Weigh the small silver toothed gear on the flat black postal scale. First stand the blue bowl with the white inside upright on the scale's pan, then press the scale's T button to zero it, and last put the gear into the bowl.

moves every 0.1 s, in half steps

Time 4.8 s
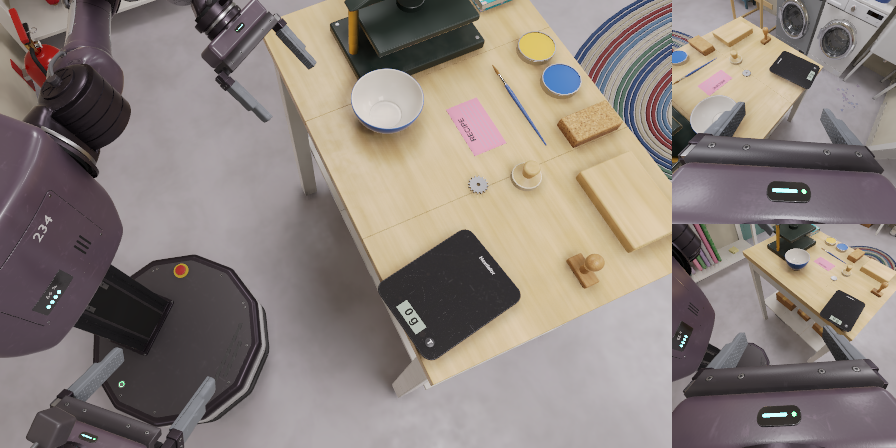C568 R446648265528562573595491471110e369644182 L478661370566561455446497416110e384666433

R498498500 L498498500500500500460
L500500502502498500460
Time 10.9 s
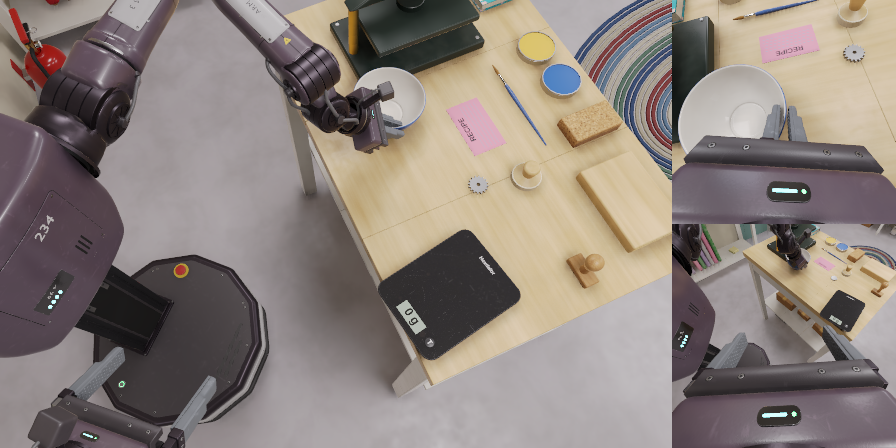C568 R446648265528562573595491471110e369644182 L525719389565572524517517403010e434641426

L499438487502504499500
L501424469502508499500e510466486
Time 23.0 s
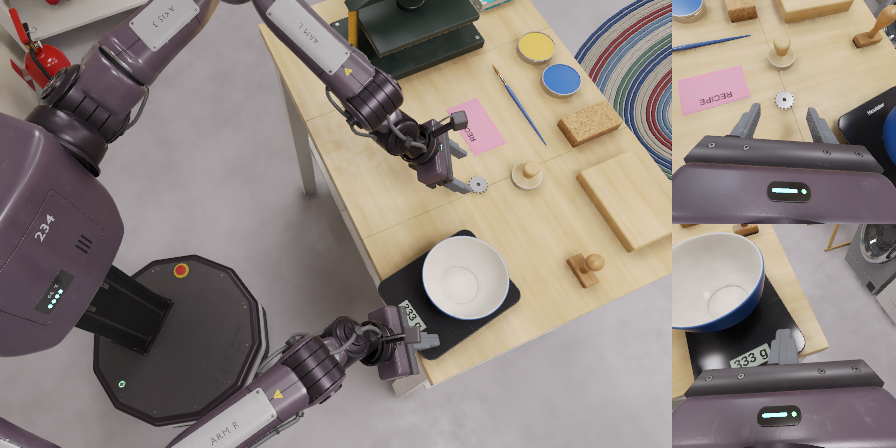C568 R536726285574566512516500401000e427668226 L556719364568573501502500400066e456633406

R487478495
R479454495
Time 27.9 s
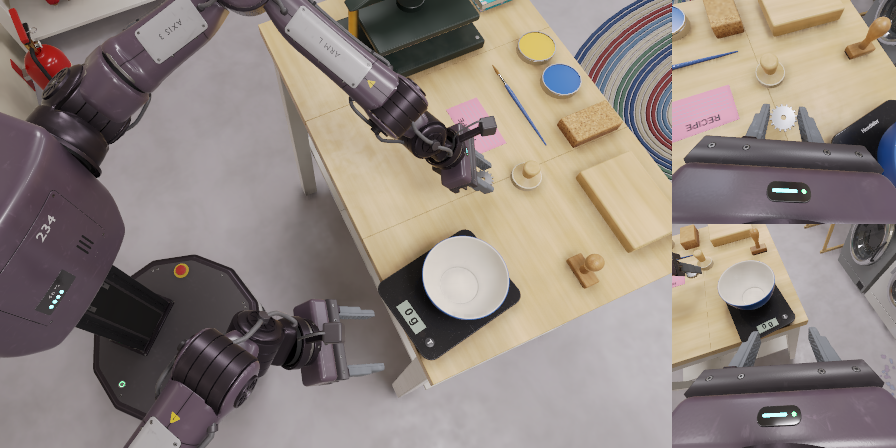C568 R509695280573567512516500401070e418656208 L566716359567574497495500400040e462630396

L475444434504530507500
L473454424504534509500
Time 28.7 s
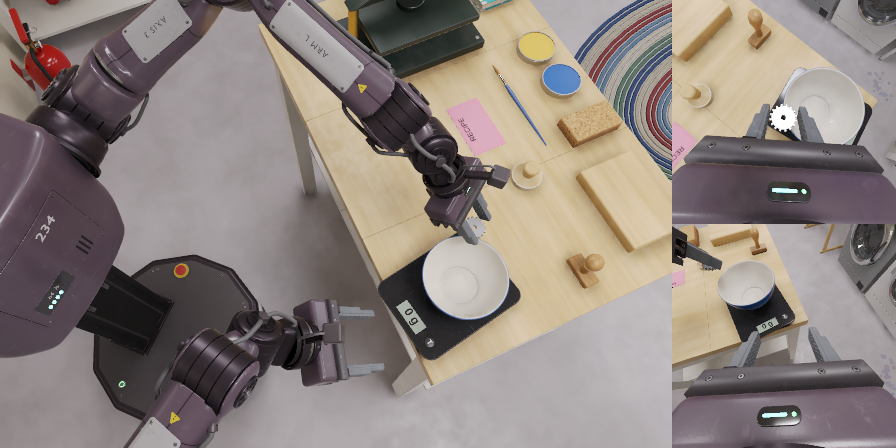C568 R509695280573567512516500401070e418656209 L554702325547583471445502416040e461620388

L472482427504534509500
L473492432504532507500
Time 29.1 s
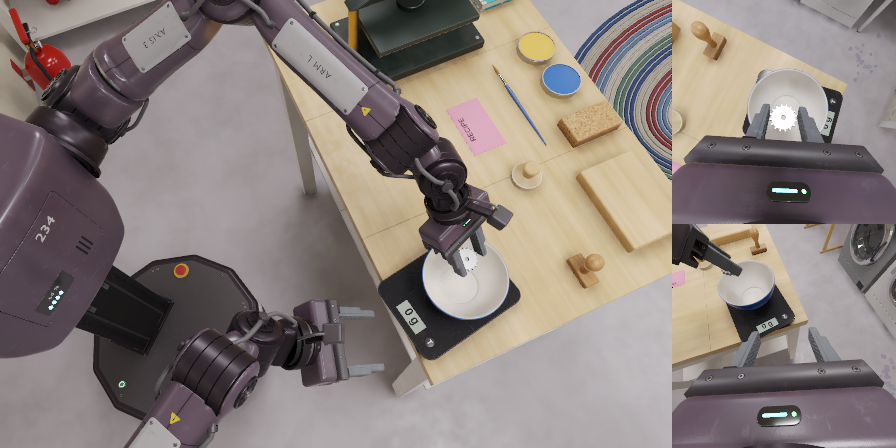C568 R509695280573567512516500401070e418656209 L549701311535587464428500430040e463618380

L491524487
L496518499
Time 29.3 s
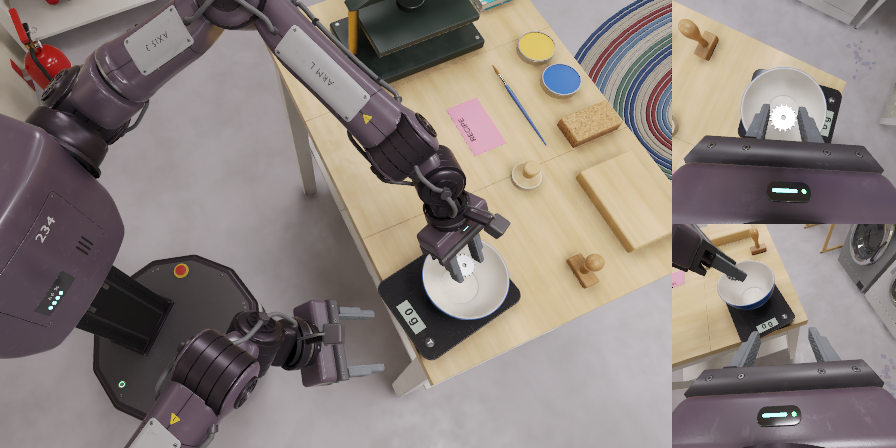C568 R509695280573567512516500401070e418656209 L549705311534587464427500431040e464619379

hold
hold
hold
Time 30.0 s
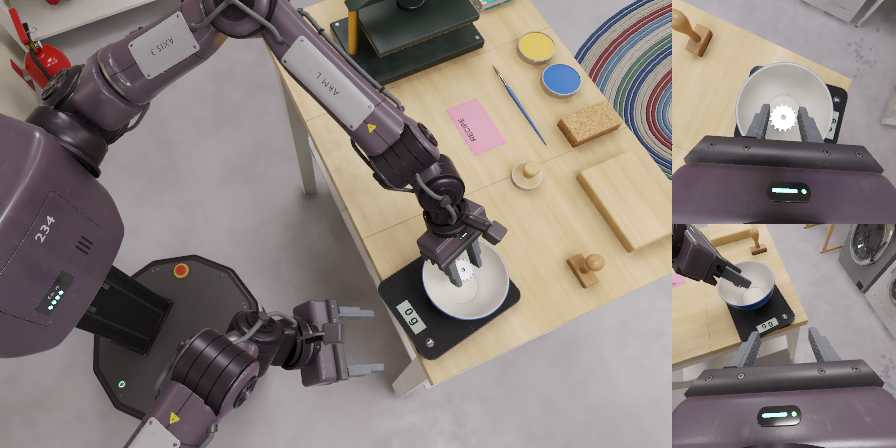C568 R509695280573567512516500401070e418656209 L549711310534587463427500432040e467623378

L501556496
L499546496
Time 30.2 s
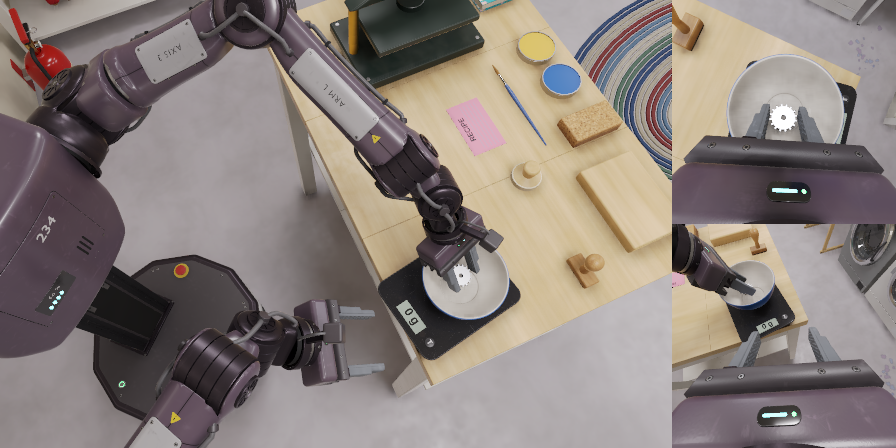C568 R509695280573567512516500401070e418656209 L550718310534587463427500432040e468626377

L497532497
L496518499
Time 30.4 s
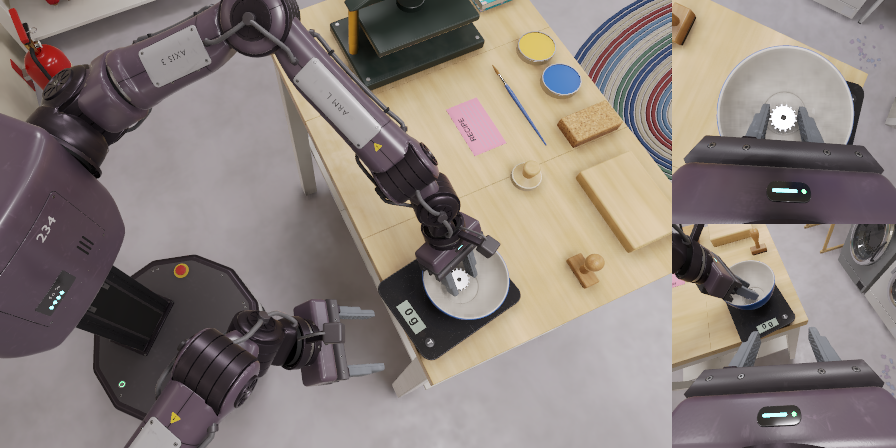C568 R509695280573567512516500401070e418656209 L550723309534587463427500432040e469628376

L498506500
hold
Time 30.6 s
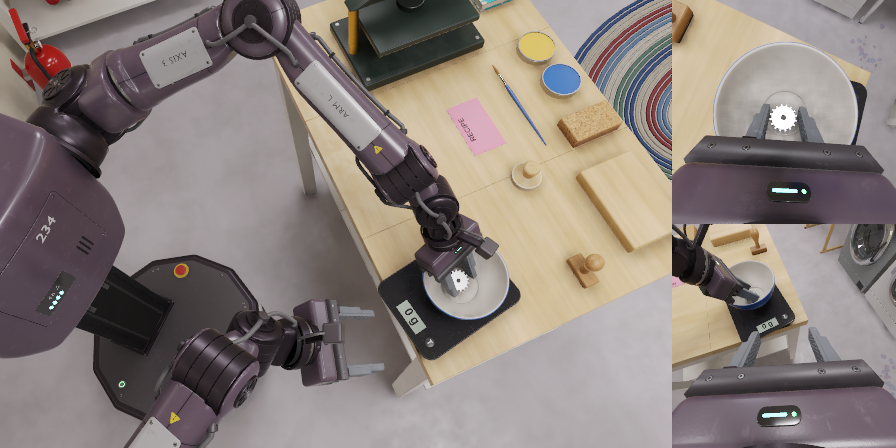C568 R509695280573567512516500401070e418656209 L550724309534587463427500432040e470629376

hold
L496498499
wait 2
L496498499500500500512
hold
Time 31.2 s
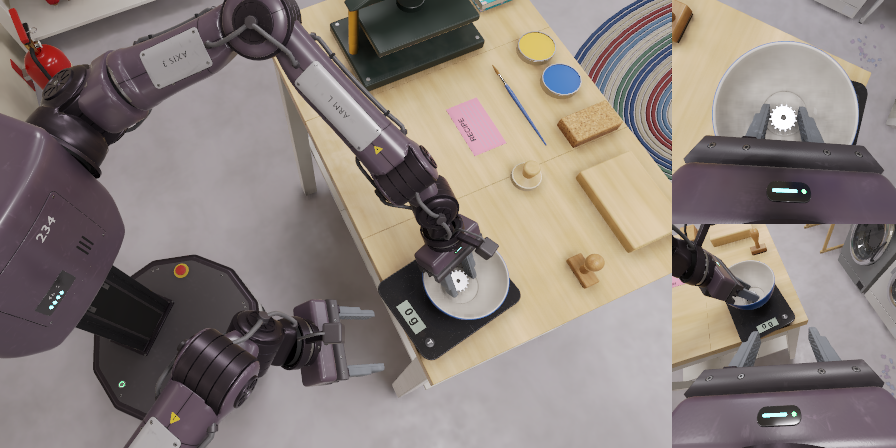C568 R509695280573567512516500401070e418656209 L550724309534587463427500432040e470629375

hold
hold
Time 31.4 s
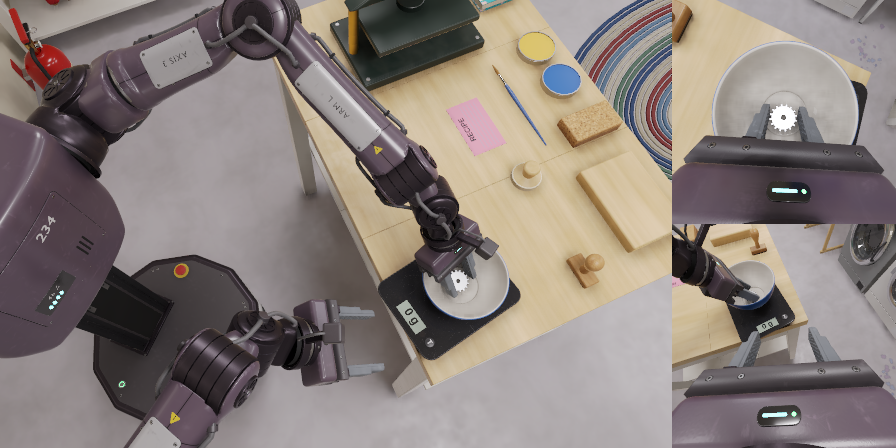C568 R509695280573567512516500401070e418656209 L550724309534587463427500432041e470629375

hold
hold
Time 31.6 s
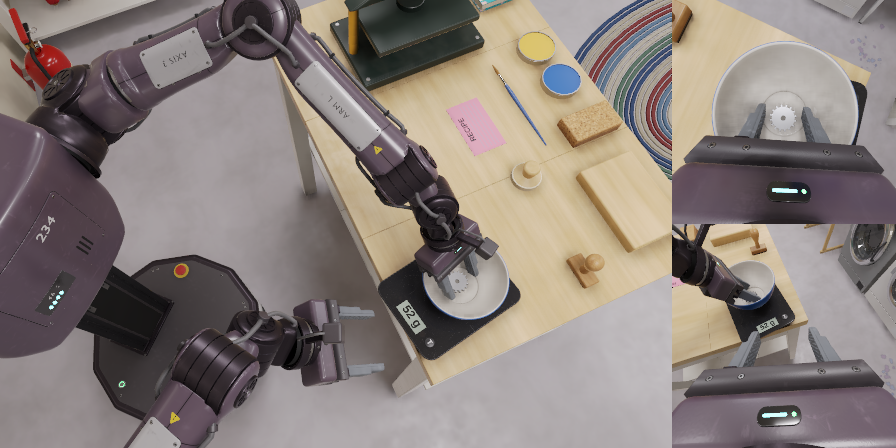C568 R509695280573567512516500401070e418656209 L550724309534587463427500432052e470629375

L498490501
L496476501
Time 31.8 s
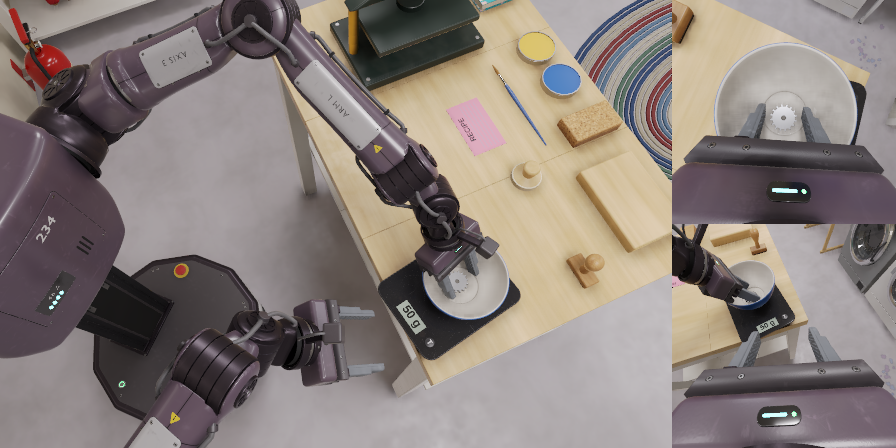C568 R509695280573567512516500401070e418656209 L550723309534587463427500432052e470628376

L493456502
L492434506
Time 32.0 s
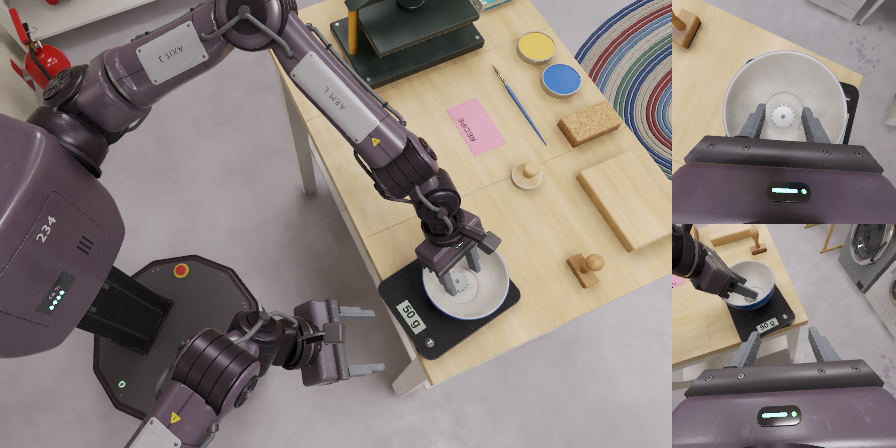C568 R509695280573567512516500401070e418656209 L549717310534587463427500432052e468626377

L485420511500500498500
L479414518497500497500
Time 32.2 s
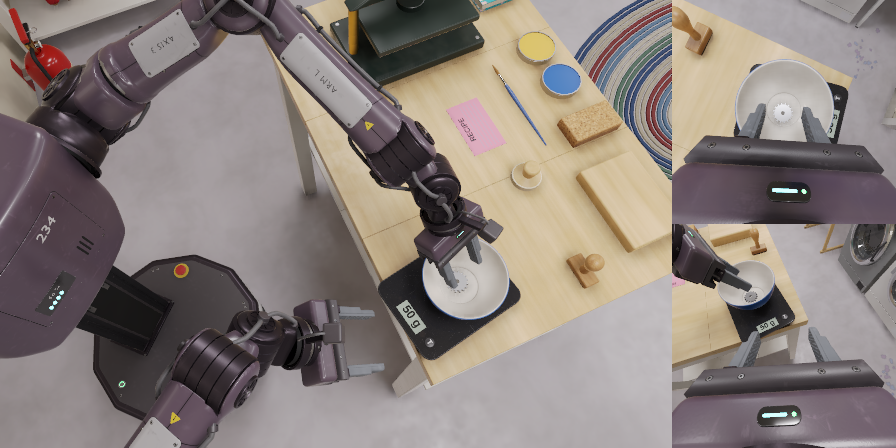C568 R509695280573567512516500401070e418656209 L548708311535586463427500432052e466621379

L468418529493498494533e466474558
L457430543490498489500
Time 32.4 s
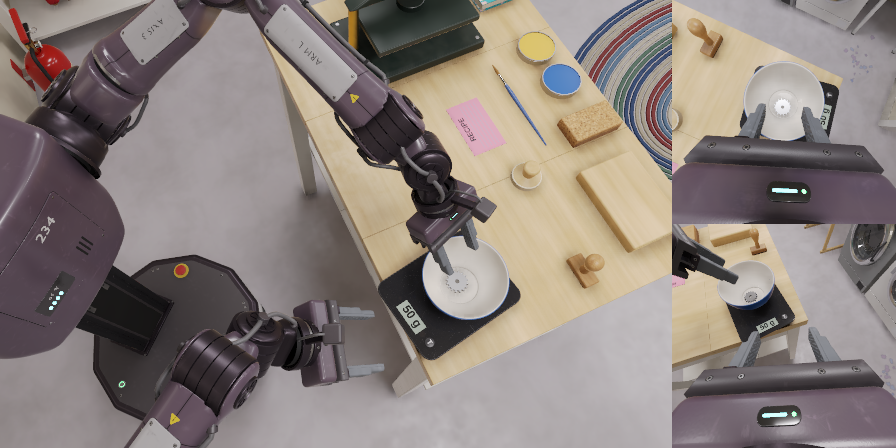C568 R509695280573567512516500401070e418656209 L544699315538584460427500431052e461618386

L451444550487500487500
L451460550487500487500
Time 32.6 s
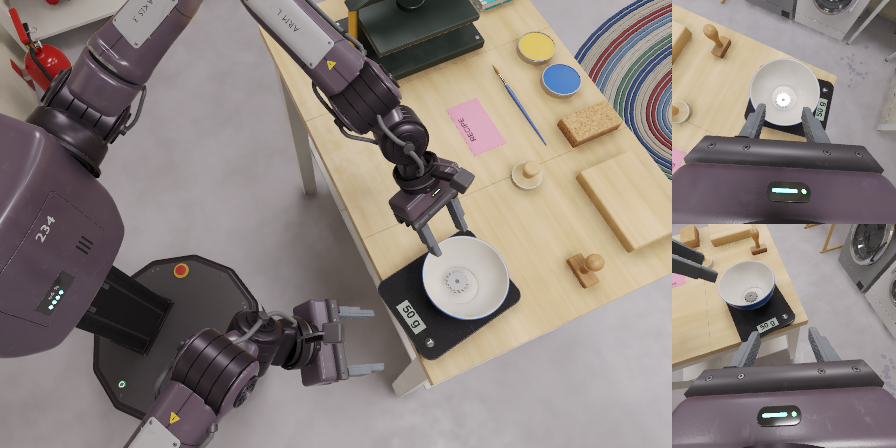C568 R509695280573567512516500401070e418656209 L539694321542579456428500431053e455617398

L460472540488500489500
L470482524491500494500
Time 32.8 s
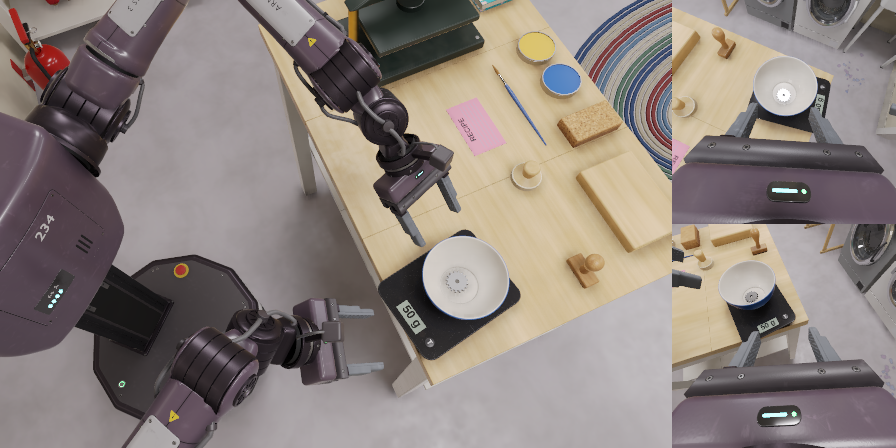C568 R508695280573567512516500401070e418656209 L535691326545575452428500431081e449620407

L483490512495500497500
hold
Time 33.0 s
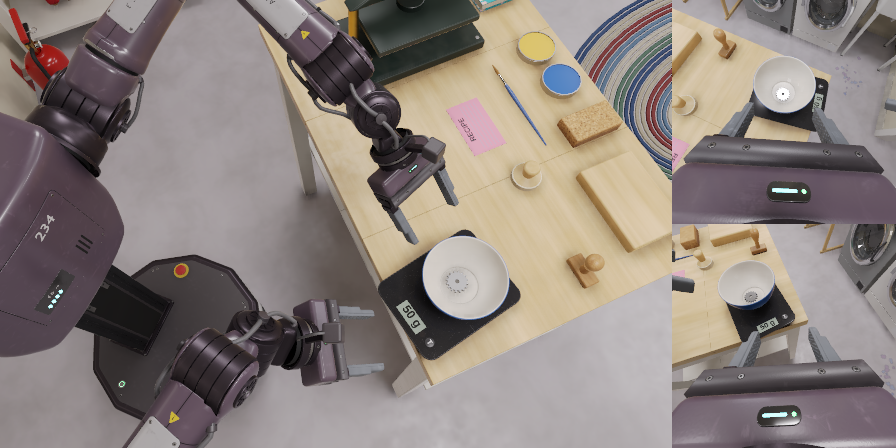C568 R509695280573567512516500401070e418656208 L534690326546574451428500431085e447622410

L496498499
hold
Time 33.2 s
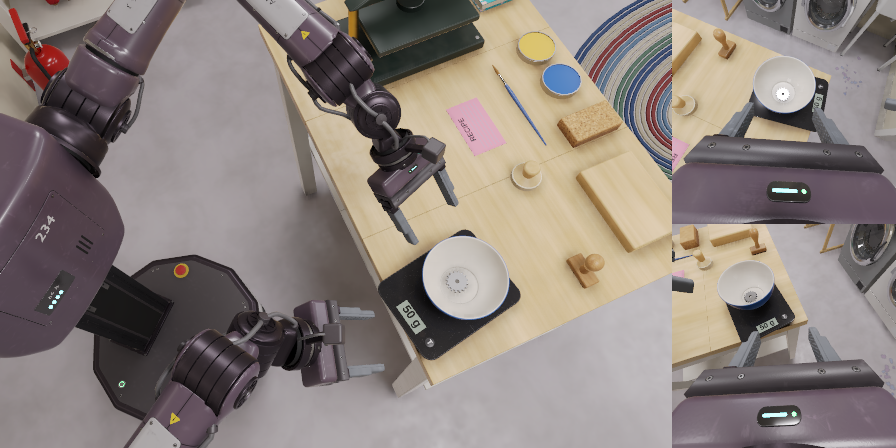C568 R509695280573567512516500401070e418656208 L534690326546574451428500431085e446622411

hold
hold
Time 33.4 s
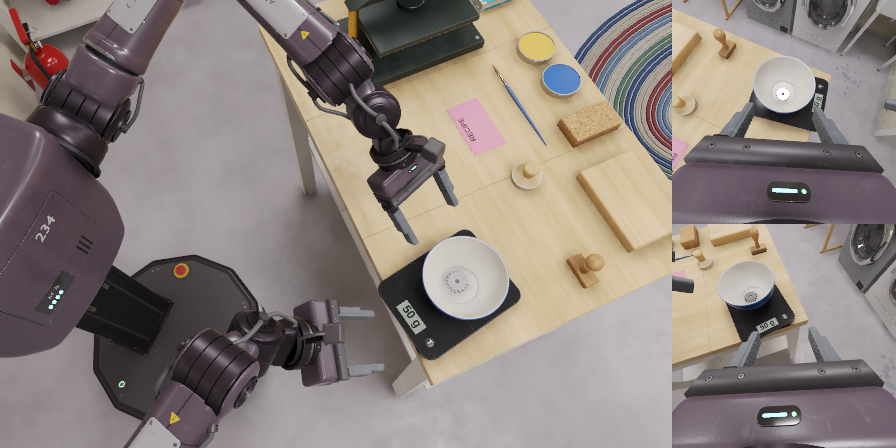C568 R509695280573567512516500401070e418656209 L534690326546574451428500431085e446622411

hold
L498498501
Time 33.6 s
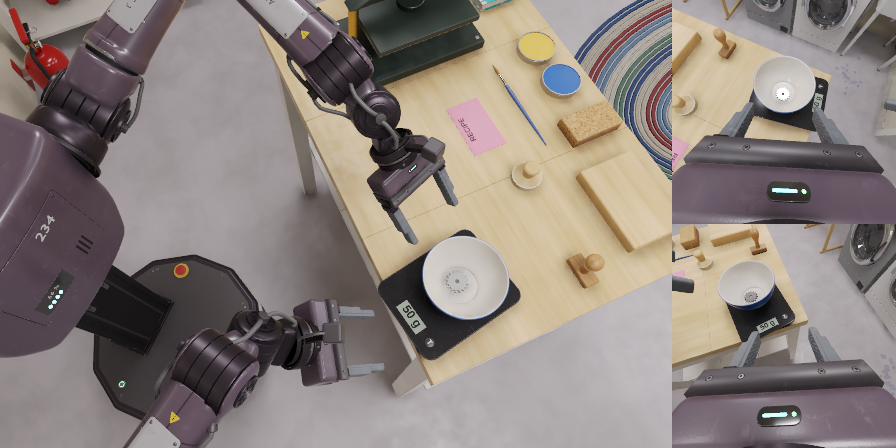C568 R509695280573567512516500401070e418656209 L534690326546574451428500431085e446622411

hold
L498498501
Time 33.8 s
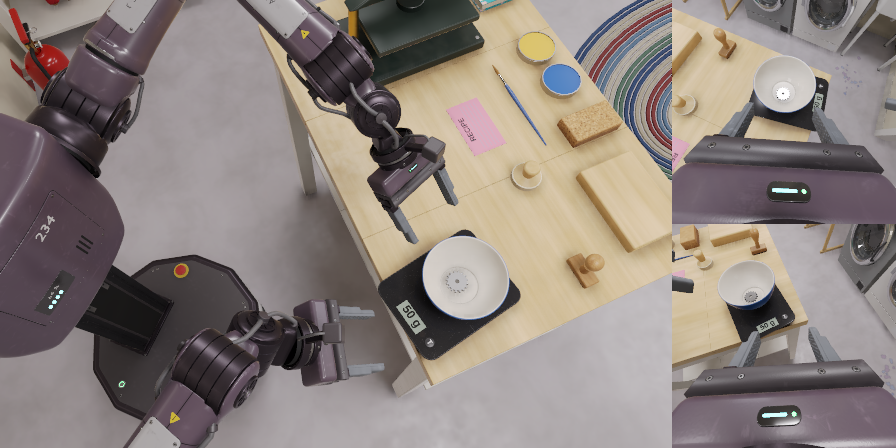C568 R509695280573567512516500401070e418656209 L534690327546574451428500431085e446622411

hold
hold
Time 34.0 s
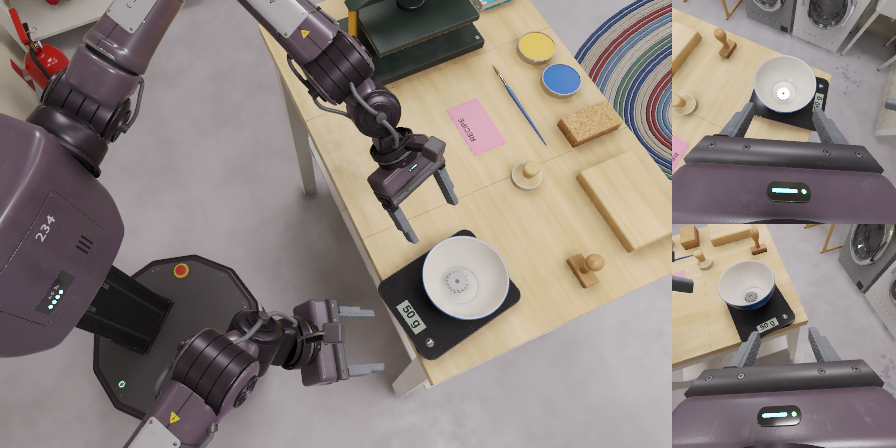C568 R509695280573567512516500401070e418656209 L534690327546574451428500431085e446622411

done
